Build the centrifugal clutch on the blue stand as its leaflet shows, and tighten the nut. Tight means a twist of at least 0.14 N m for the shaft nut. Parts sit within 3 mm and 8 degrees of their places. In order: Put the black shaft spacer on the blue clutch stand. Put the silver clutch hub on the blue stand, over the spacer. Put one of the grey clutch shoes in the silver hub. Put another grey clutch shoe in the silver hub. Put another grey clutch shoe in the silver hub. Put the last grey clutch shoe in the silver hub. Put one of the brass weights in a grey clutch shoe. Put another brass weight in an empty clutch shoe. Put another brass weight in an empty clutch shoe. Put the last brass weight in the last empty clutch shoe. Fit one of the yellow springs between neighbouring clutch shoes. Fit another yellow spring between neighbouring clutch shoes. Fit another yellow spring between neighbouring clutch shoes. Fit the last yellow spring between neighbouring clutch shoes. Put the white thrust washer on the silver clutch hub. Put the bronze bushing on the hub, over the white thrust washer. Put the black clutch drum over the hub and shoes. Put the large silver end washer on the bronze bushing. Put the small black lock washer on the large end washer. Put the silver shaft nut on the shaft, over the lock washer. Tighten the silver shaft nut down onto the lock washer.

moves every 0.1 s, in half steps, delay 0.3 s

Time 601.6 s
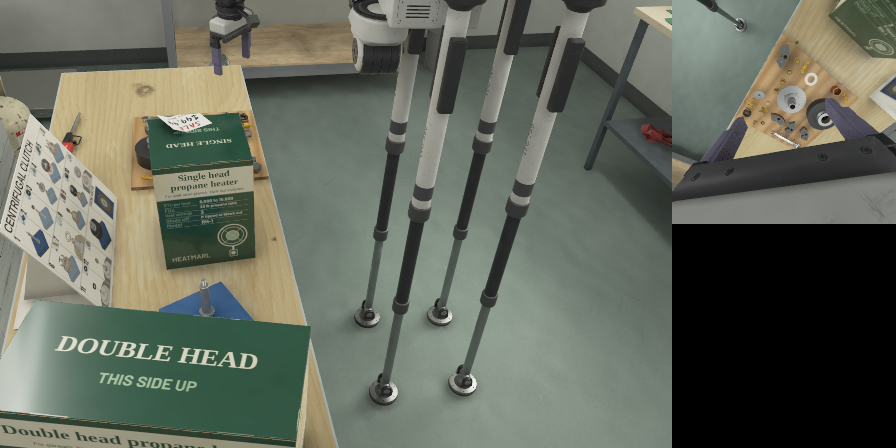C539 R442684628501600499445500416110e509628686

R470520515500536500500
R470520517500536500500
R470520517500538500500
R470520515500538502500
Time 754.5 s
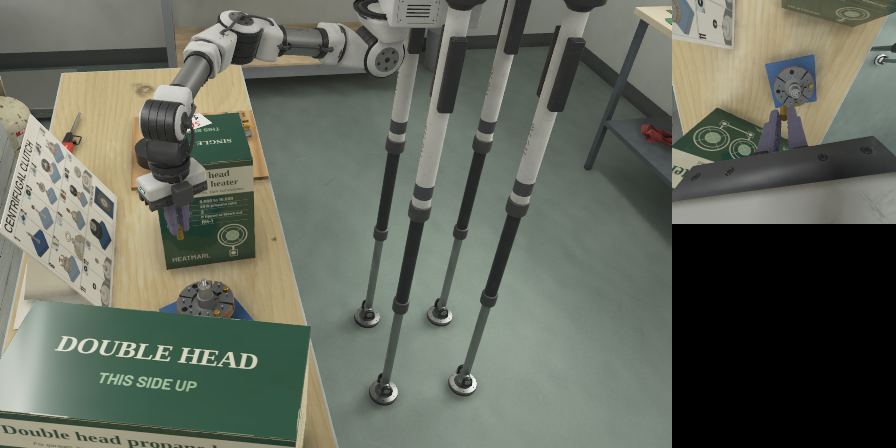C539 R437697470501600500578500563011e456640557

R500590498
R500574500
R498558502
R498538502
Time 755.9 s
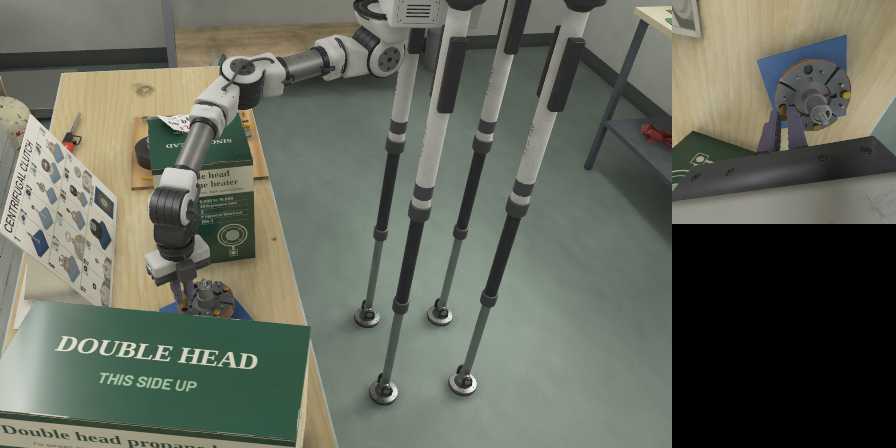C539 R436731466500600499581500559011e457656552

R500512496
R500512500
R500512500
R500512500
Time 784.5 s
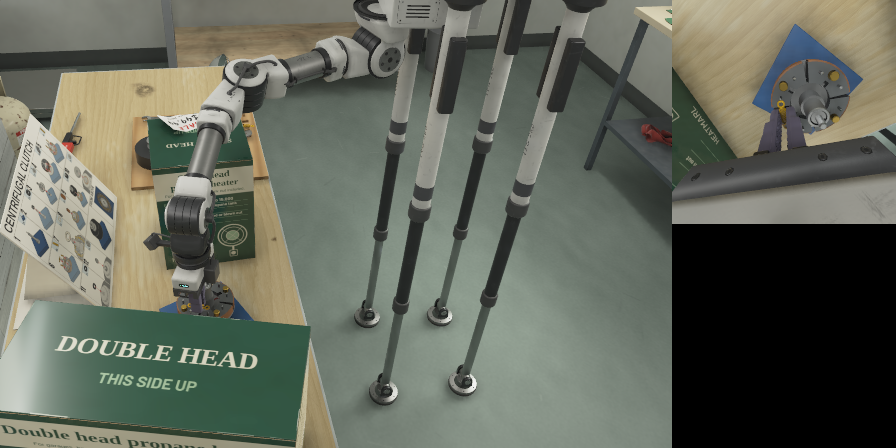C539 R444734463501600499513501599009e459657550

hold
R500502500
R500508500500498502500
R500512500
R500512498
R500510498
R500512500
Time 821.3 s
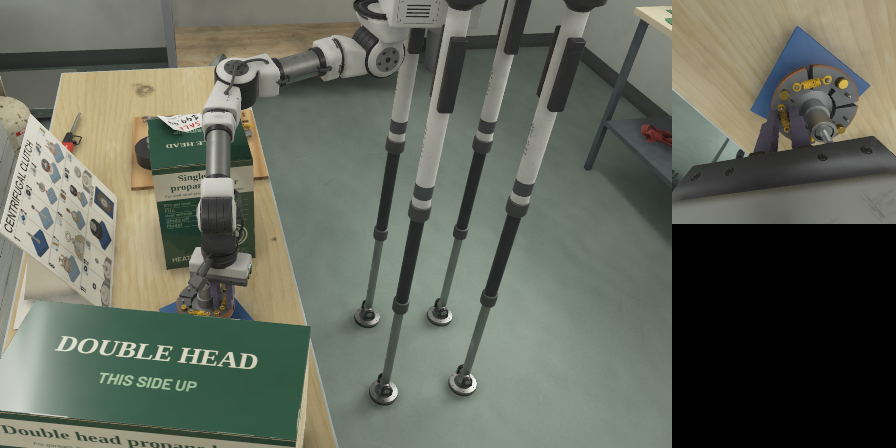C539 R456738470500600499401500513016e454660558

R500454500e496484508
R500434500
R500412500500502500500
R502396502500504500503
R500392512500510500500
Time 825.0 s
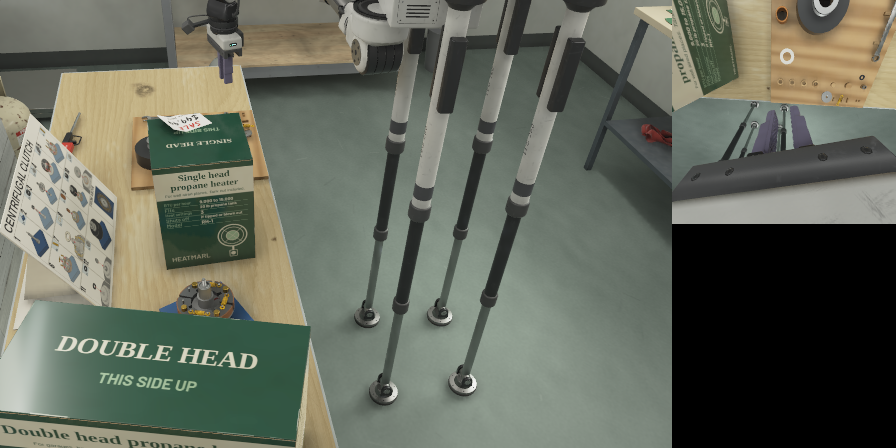C539 R441690617500600499453500588019e501643687

R512570588502518500500
R514568586502516500500
R514568586500516500500
R514568586500518500500
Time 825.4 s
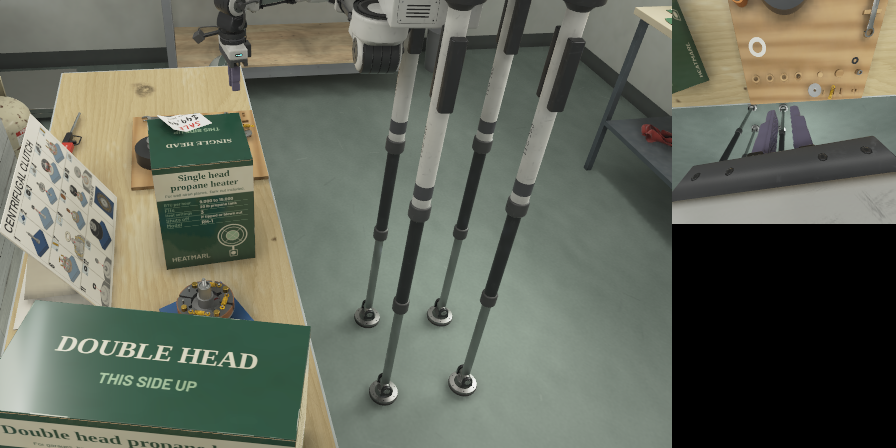C539 R444705636500600499465500594019e516653692

R512570586500518500500
R512574582502516500500
R510578576502516500500e534542497
R509580556500516500500
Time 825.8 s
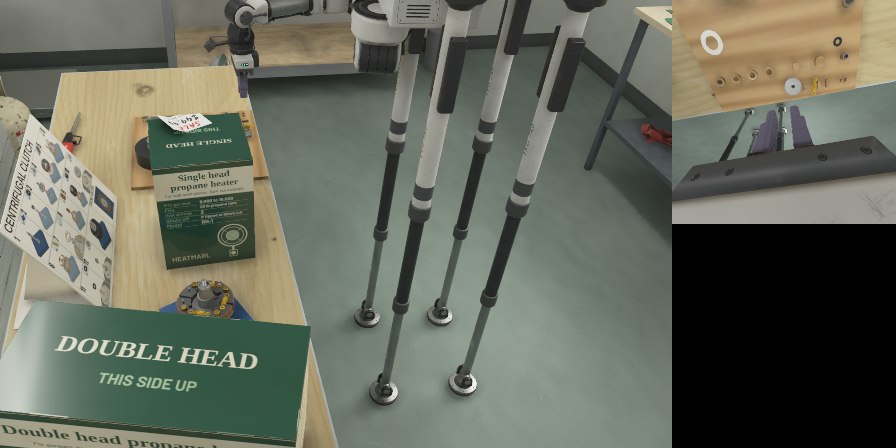C539 R447720654500600499477501597019e529660693

R507580536500514500500
R504570518502510500500
R500556508502508500500
R500538502
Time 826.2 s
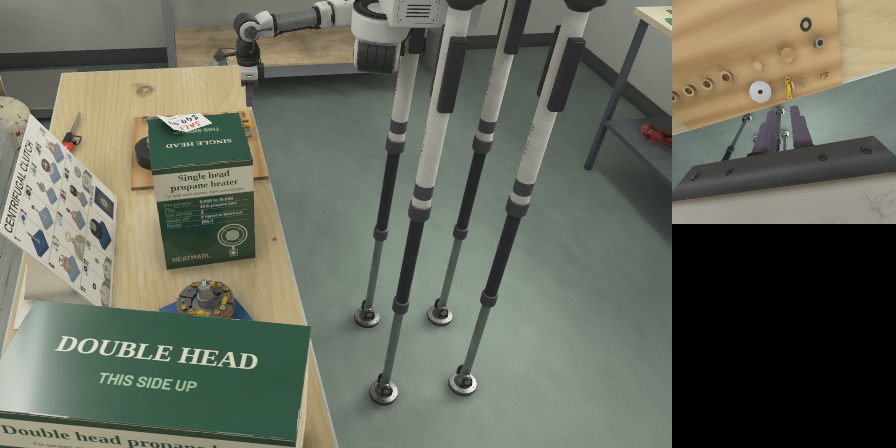C539 R449737669500600499489501599019e535669693

R500522500500502500500
R500510498
hold
R500500500
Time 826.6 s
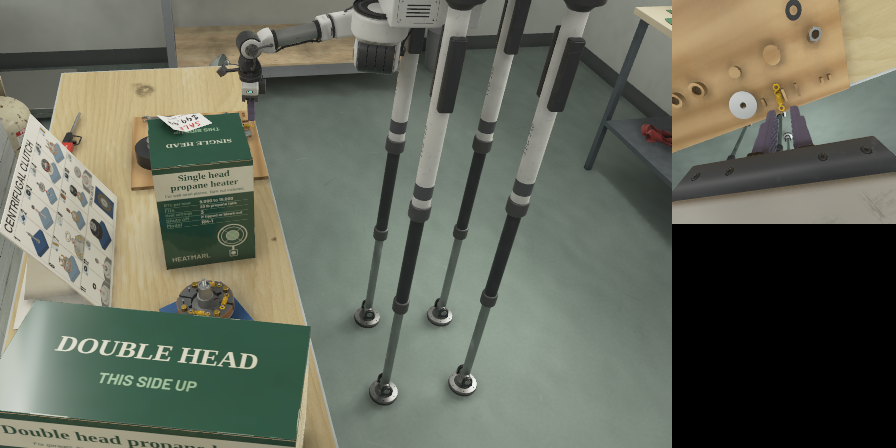C539 R449748671500600500493500600019e534673692

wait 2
R496500506500500500521
R492502510
R490504514
R488504516
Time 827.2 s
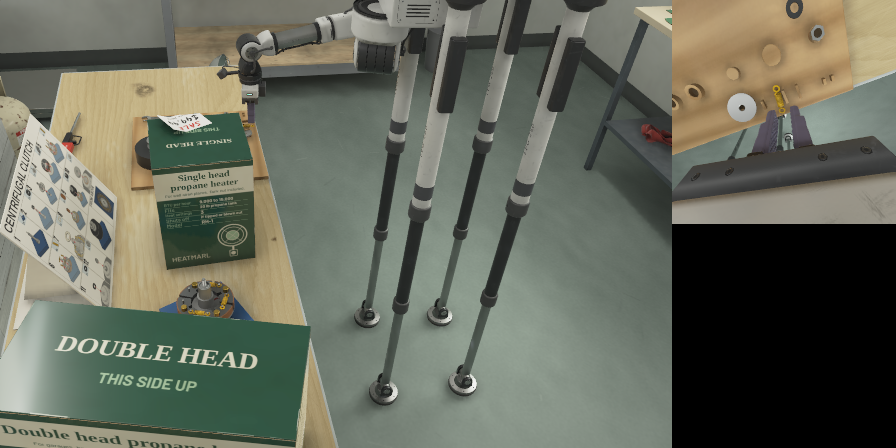C539 R449749670500600500494500600019e534673692

R488504516
R488506516
R492508510
R496510504
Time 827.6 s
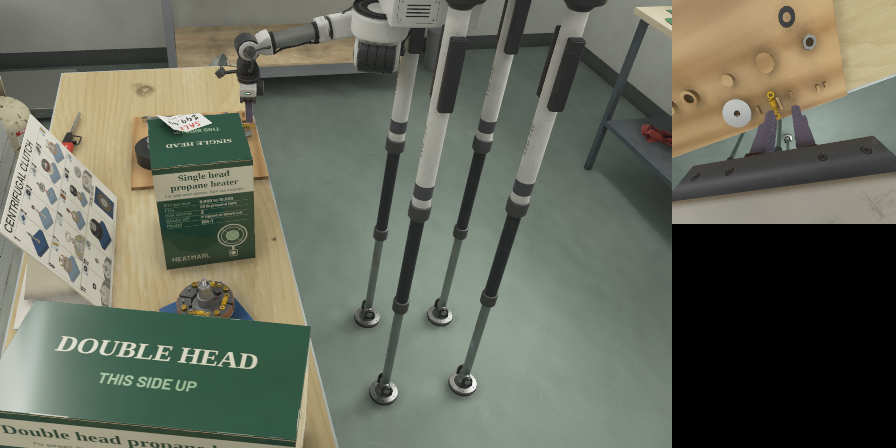C539 R446749674500600500494500600037e532673692

hold
hold
hold
R500502500
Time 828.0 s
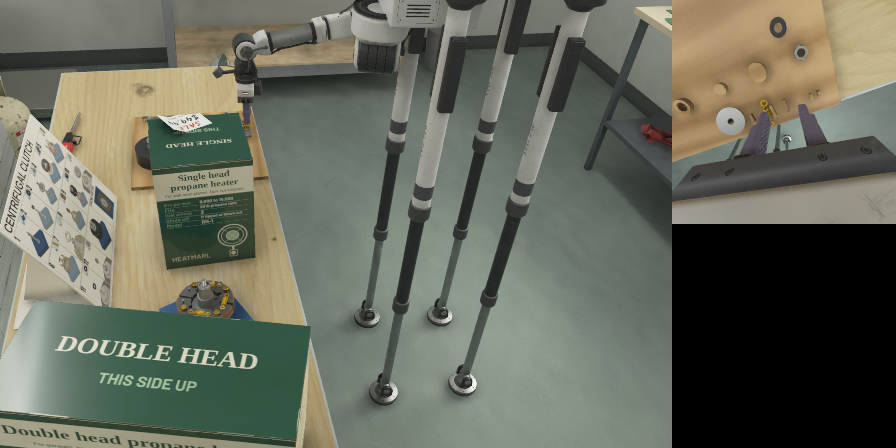C539 R445751675500600500494500600040e531674692

R500508500
R496508500
R492504500
R488502500
R488502500
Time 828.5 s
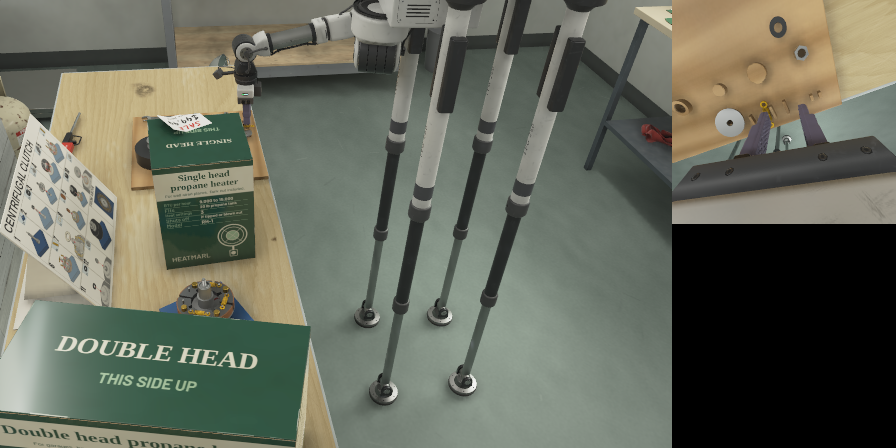C539 R445752675500600500494500600040e531674692

R488502498
R488502498
R488502498
R488502500
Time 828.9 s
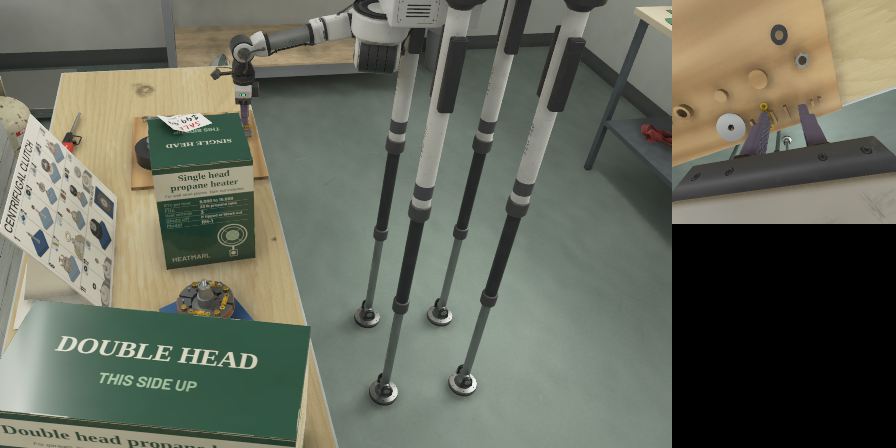C539 R442752675500600500494500600040e528674691

R486502500
R486502500
R488502498
R492500500
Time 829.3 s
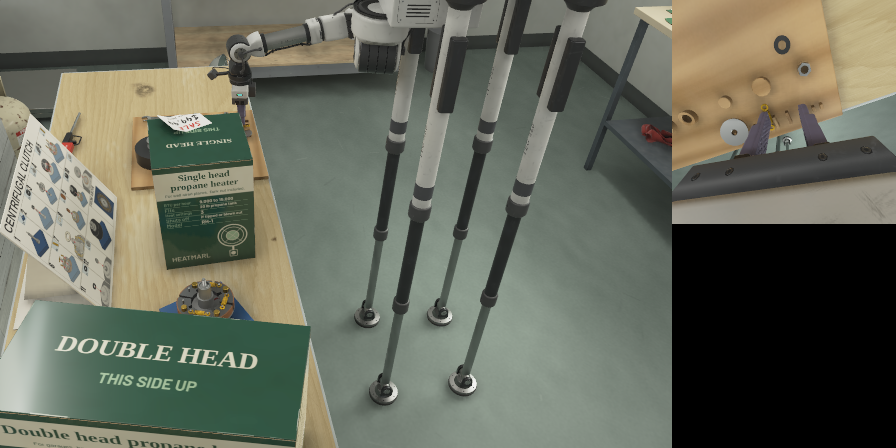C539 R440752675500600500494500600040e526675691

R494496500
R498494500
R500494500
Re504504500
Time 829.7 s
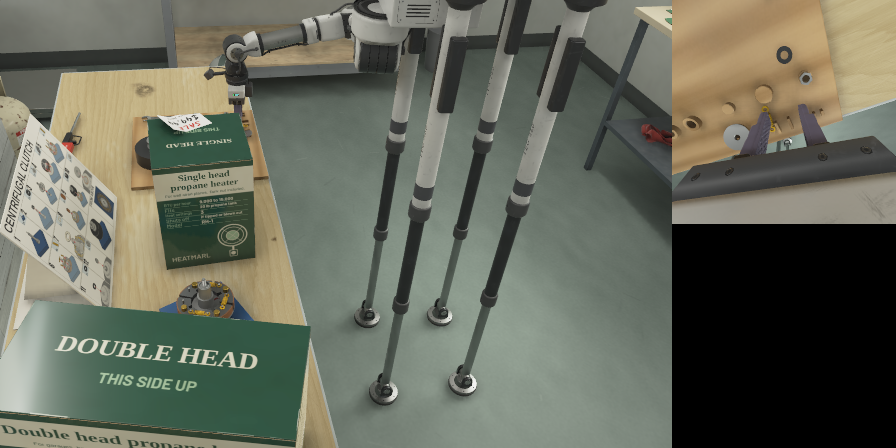C539 R438752675500600499494501600040e524675691

hold
hold
R500490500
R500480498
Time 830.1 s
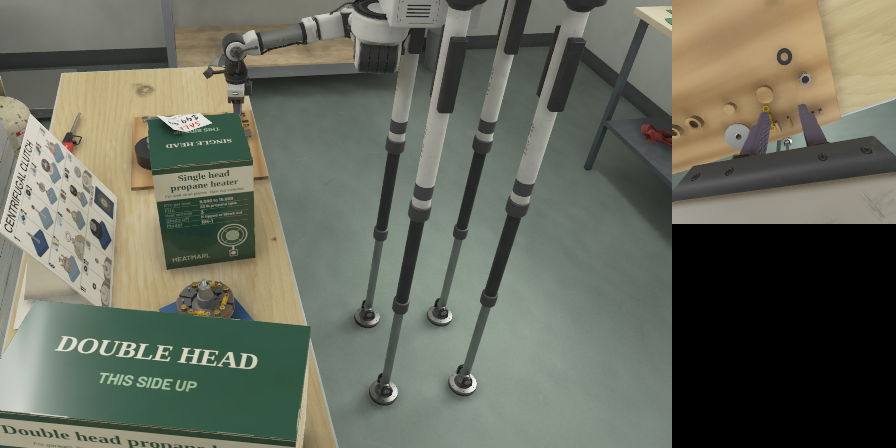C539 R438751675500600500494500600040e524675691

R502468490
R502464478500500500478
R503484472
R503512472
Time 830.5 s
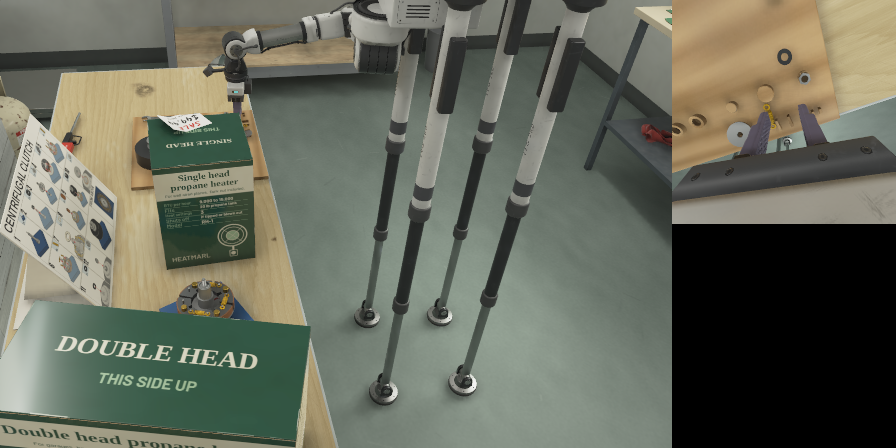C539 R438748675500600500494500600040e525673692

R502524482
R500520494
R500510500
hold
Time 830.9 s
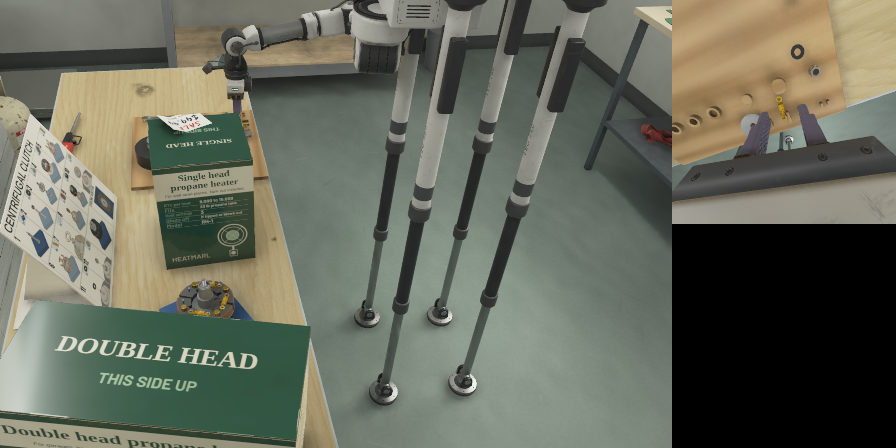C539 R438747669500600500494500600040e524673691

hold
hold
hold
R500502500
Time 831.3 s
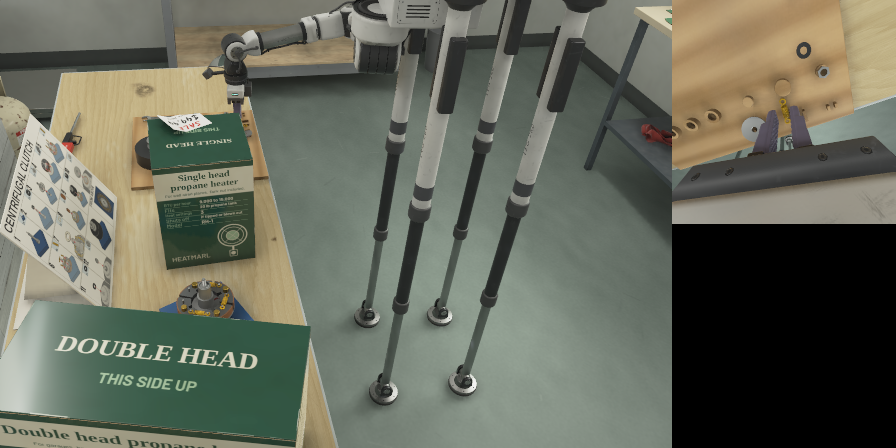C539 R438748669500600500494500600018e524674691

R500506500
R500510500
R500510500
R500510500
R500512500
R500512500
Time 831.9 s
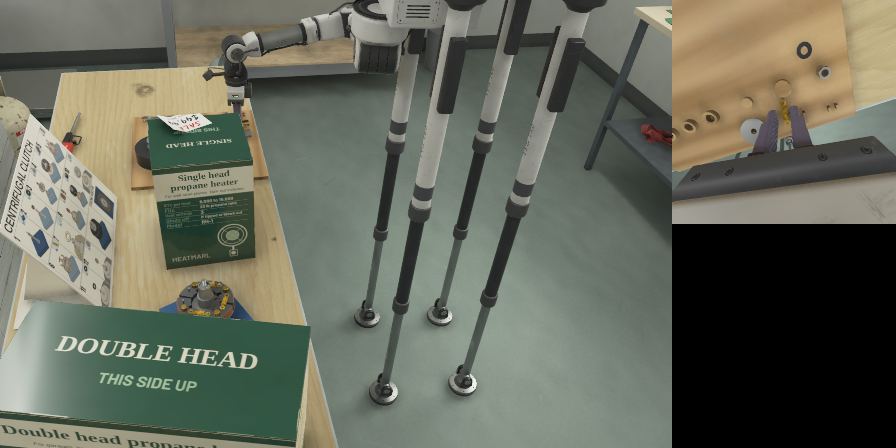C539 R438750669500600500494500600018e524674691

R500512500
R500510500
R500510500
R500508500
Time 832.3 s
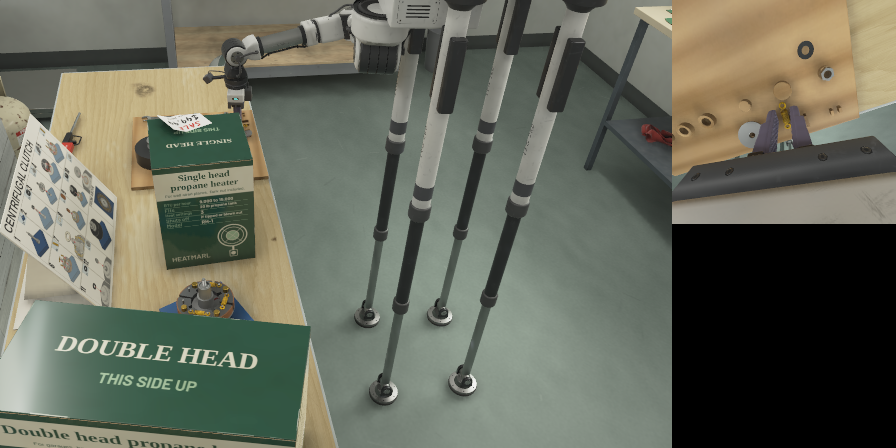C539 R438753669500600500494500600018e524676691

hold
hold
R500498500500500500482
hold
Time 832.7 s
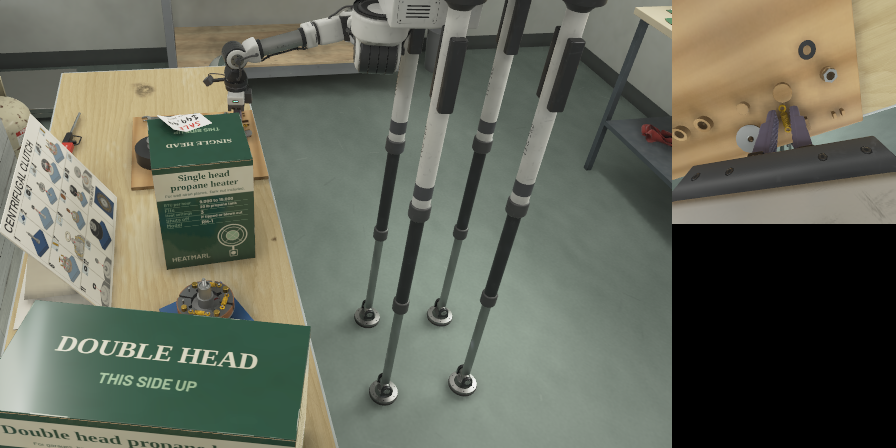C539 R438754669500600500494500600018e523676691

R500500500
hold
hold
hold
R500490500
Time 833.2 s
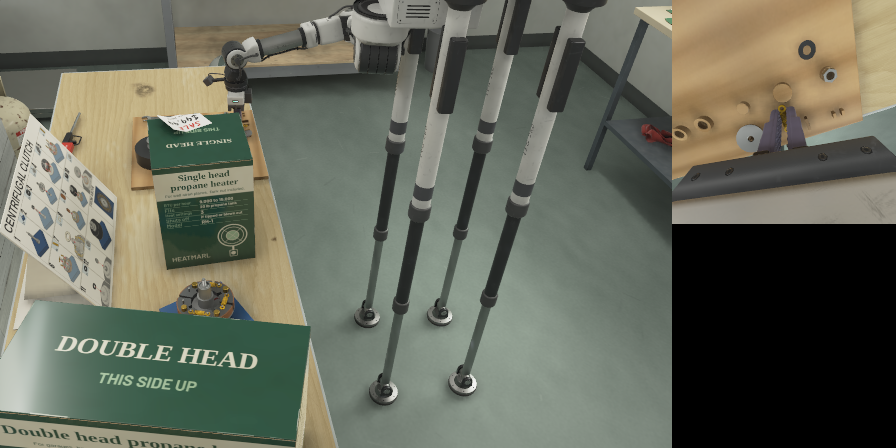C539 R438754669500600500494500600009e523676691

R500476500e504494502
R500454500500498500500e506484504
R500434498500496500500
R498414488500492500500
R498402476500486500500
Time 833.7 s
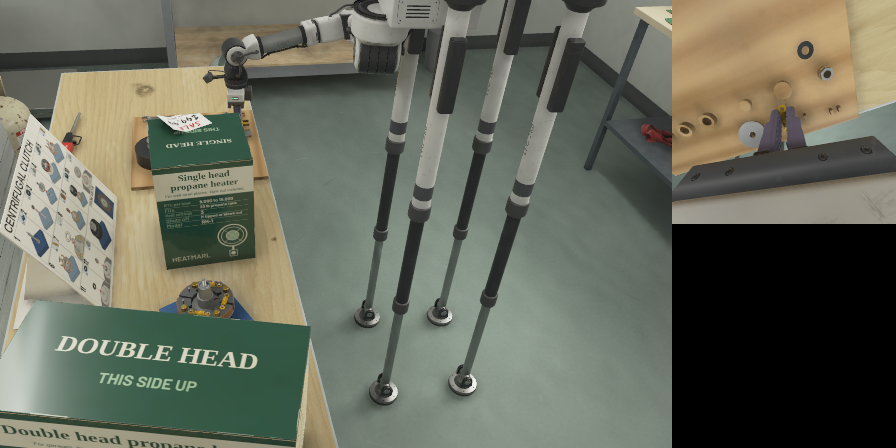C539 R438749669500600500493500600009e524674691

R499404454500484500500
R499414434500484500500
R498424420500482500500
R498428416498482498500e460474495
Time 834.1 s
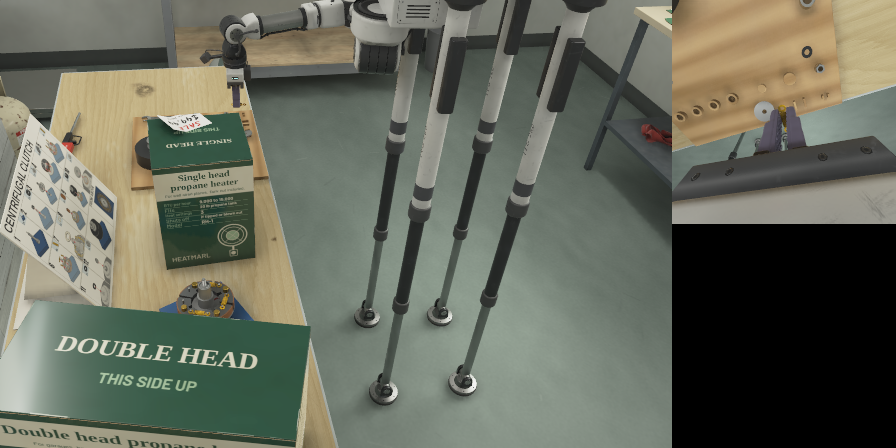C539 R438729663499600500484500599009e523664693

R498428414498484498500
R498430412498484500500
R498432412500484500500
R498430414500484500500
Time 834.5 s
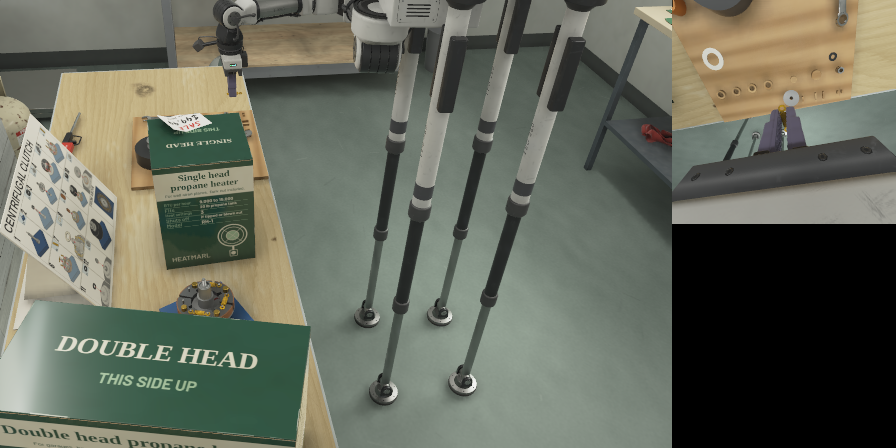C539 R438713646500600500472500596009e515657692

R498430414500482500500
R498430414498482500500
R498430412498484500500
R498430412498484500500
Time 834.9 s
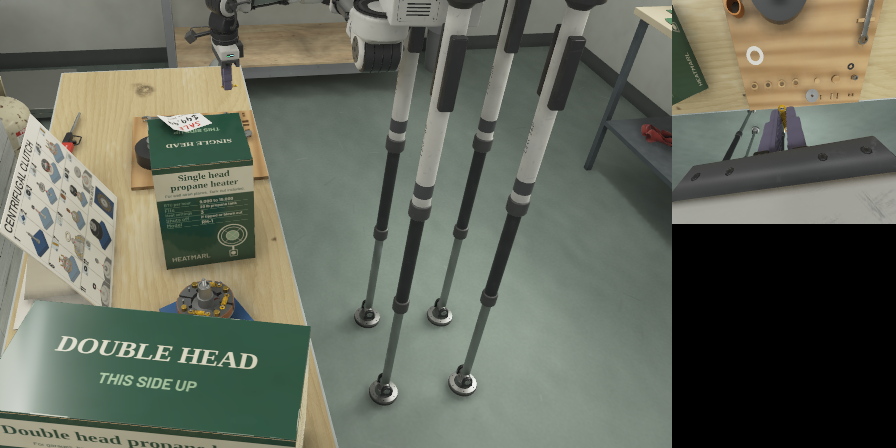C539 R438698627500600500460500592009e503648688

R500432412500484500500
R500436410500484500500
R498446404500482500500
R498460398498482500500
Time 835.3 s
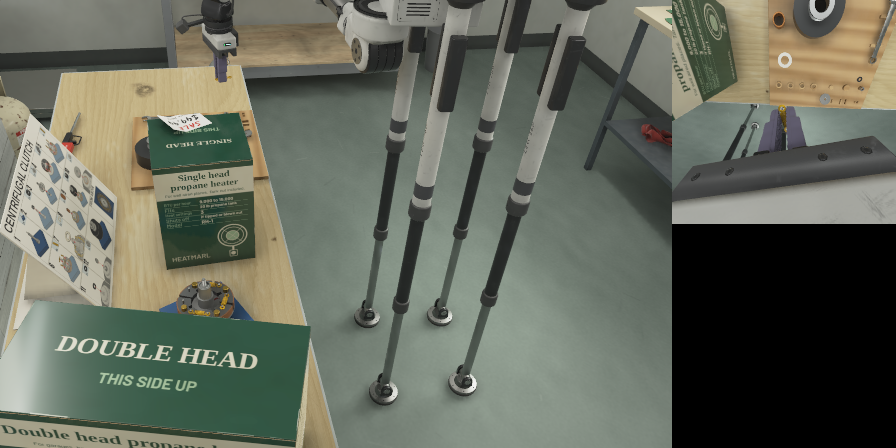C539 R438683608500600500449500586009e489639681

R498478392498484500500
R498490388500484500500e426486422
R498496388500484500500
R498500388498484500500
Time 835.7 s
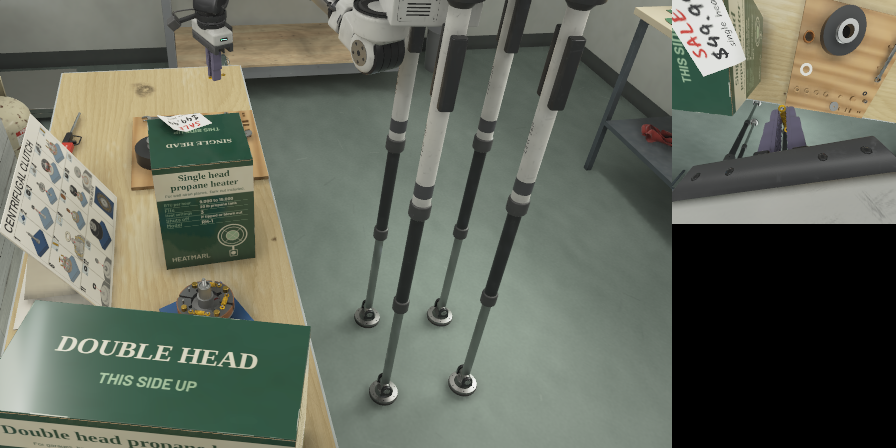C539 R437674586500600500439500579009e474631668

R498500388498482500500
R500500388500482502500
R500502388500484502500
R498500388498484500500
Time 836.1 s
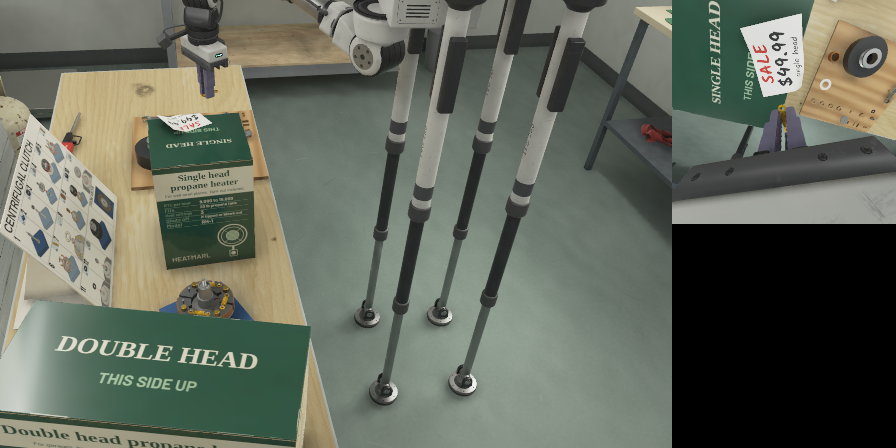C539 R437674562500600500429500571009e459628649

R498500388498484500500
R498502388500484500500
R498502388500484500500
R500502390498482502500
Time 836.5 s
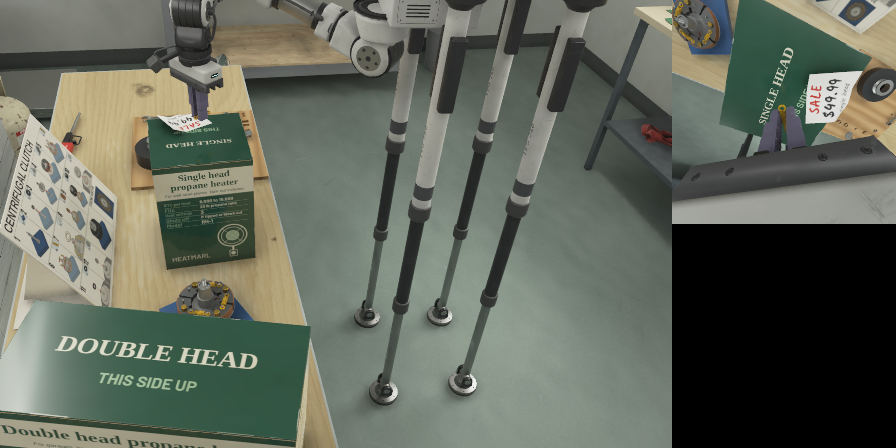C539 R437674538500600500421500561009e450627626

R500500390498482502500
R498502390498484500500
R498508390500484500500
R498518392500484500500
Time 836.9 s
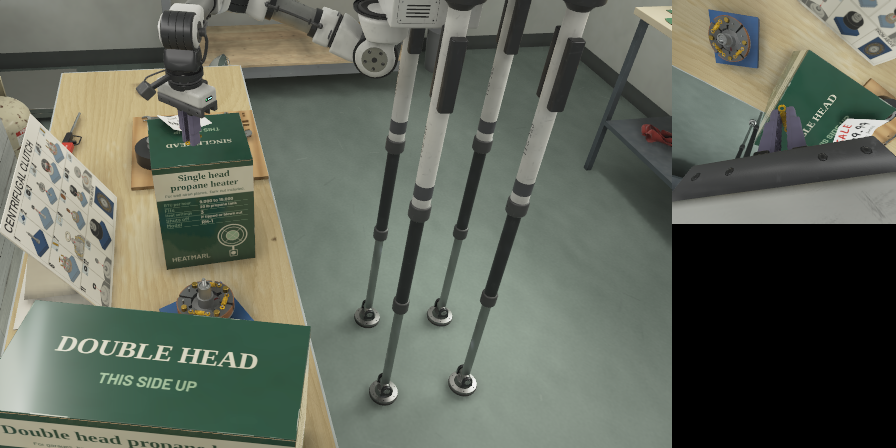C539 R436674514500600500414500551009e447627603

R500540402500484502500
R500564416498482502500
R497584430498482500500
R497596442498484500500
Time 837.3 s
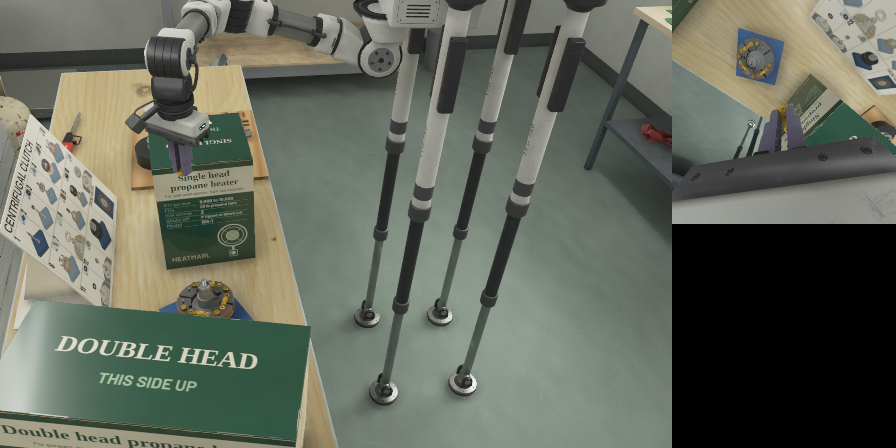C539 R436678491500600500408500540009e449630579

R497602452500484500500
R497604458500484502500
R499608470498484502500
R498610482498484500500
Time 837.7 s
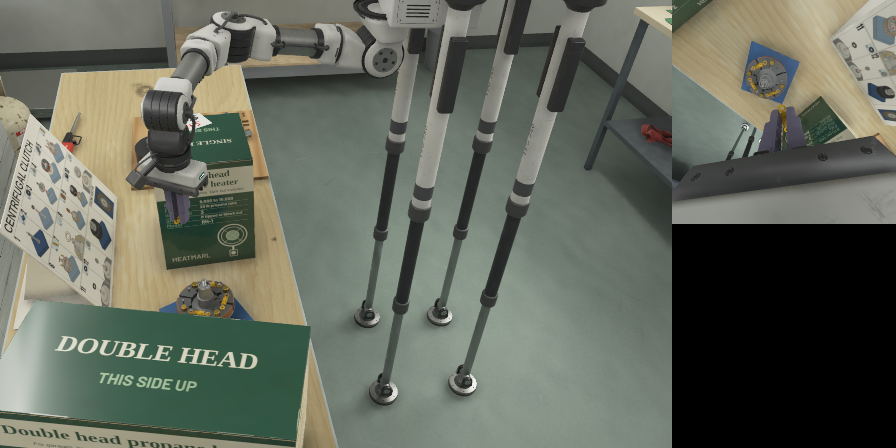C539 R436697478500600500404500528009e451641566

R498604492500488500500
R498594498500494500500
R500576500
R498558502
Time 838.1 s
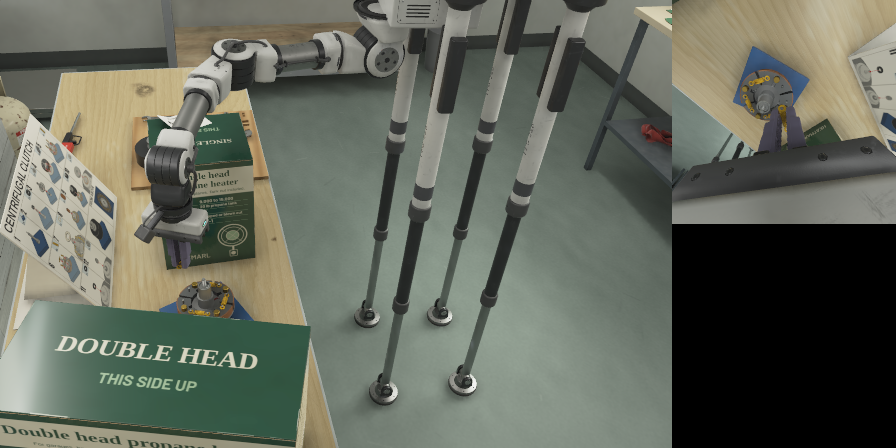C539 R436719473500600500402500517009e453653561

R500538502
R500524500
hold
R500504500
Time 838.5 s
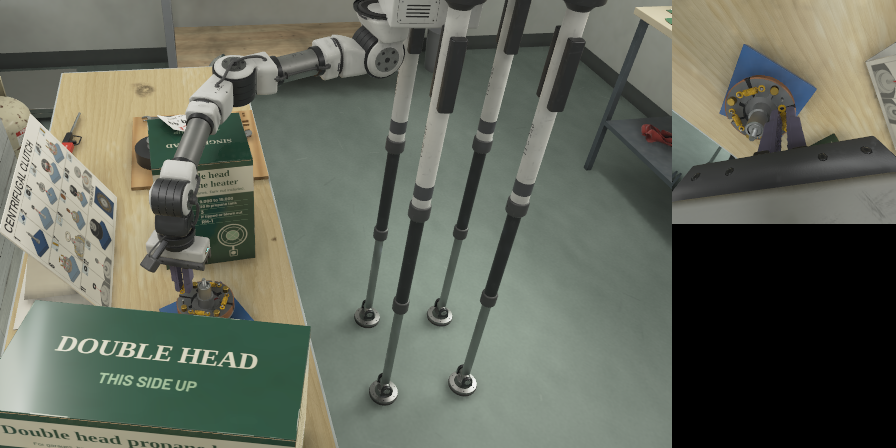C539 R435732473500600499401500517009e453660560

hold
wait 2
R500502500500498500500
R500506498
R500508498
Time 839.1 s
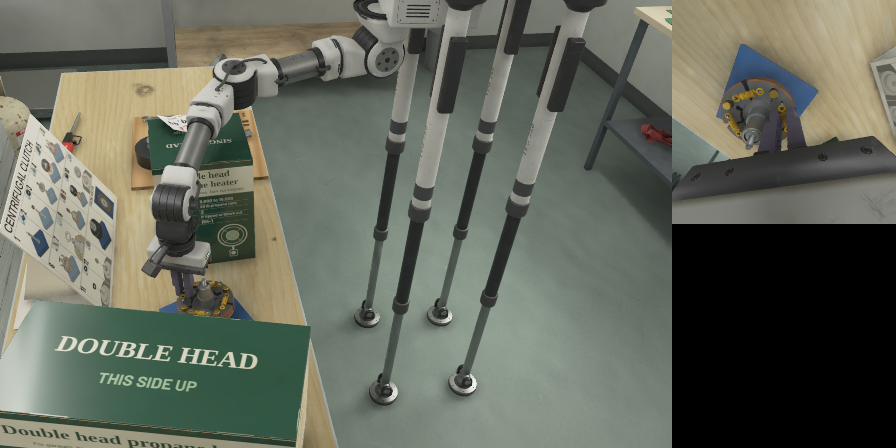C539 R436734473500600499401500517009e453661560

R500510498
R498512500
R498512500
R500510500
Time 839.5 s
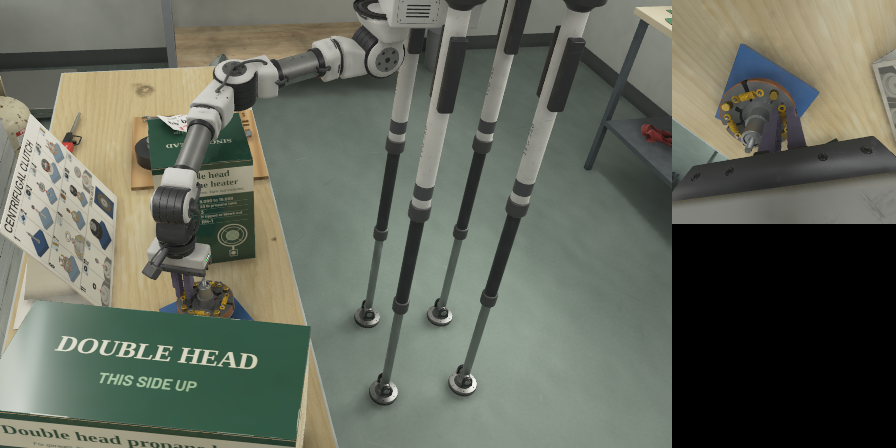C539 R436736472500600499401500516009e453662559

hold
R500502500
hold
hold
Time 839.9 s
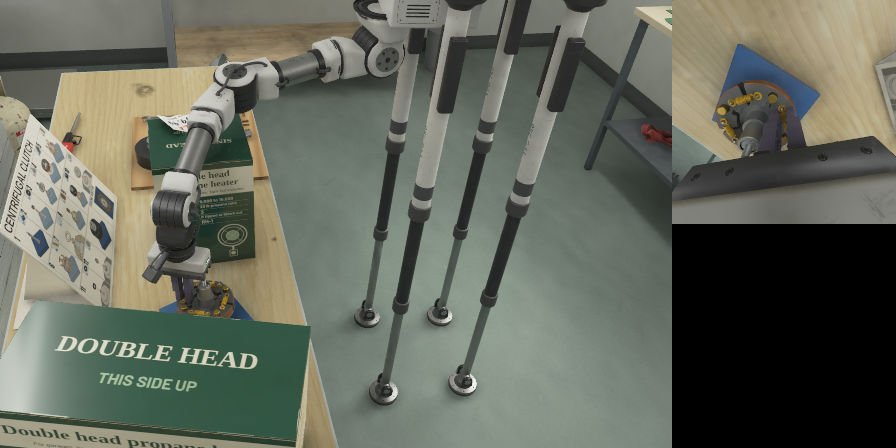C539 R435737472500600499401500516009e454663559

R500502500500500502510
R500502500500500502507
hold
hold
hold
